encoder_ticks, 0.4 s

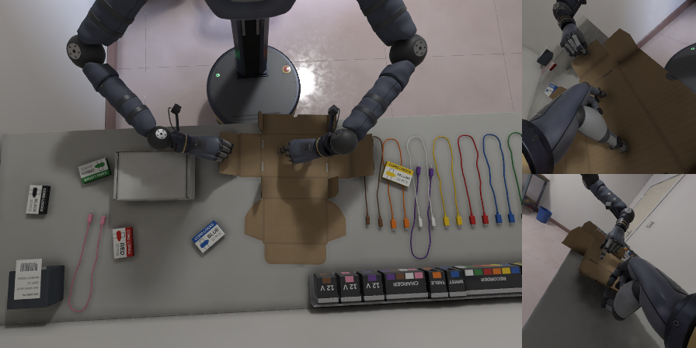R joints 41 55 -63 96 129 -40 -79, 485 -127 825, 10 48 -87, 19 85 49, 0, tips 18 35 107, 19 55 108, 6 44 74, -10 40 66, -21 39 60. L joints 60 39 -73 87 98 -64 -59, 512 112 813, 1 0 -100, 10 100 0, 72, tips 15 13 123, 15 -105 124, 7 -43 74, -10 -40 66, -21 -39 59. Torso joints 665. Base. Camera 712 -41 1778, -14 2 -99, 9 100 1
2519,2669,1326,3141,3510,1596,1149,0,18,35,107,19,55,108,6,44,74,-10,40,66,-21,39,60,2730,2493,1219,3033,3165,1318,1374,72,15,13,123,15,-105,124,7,-43,74,-10,-40,66,-21,-39,59,665,0,0,2048

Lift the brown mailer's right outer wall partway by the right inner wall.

2604,2671,1268,3187,3418,1615,1291,0,19,44,101,21,46,103,6,44,69,-10,40,61,-20,40,56,2727,2490,1213,3023,3159,1318,1370,69,15,12,123,15,-105,124,7,-43,75,-10,-40,66,-21,-39,59,664,0,0,2048
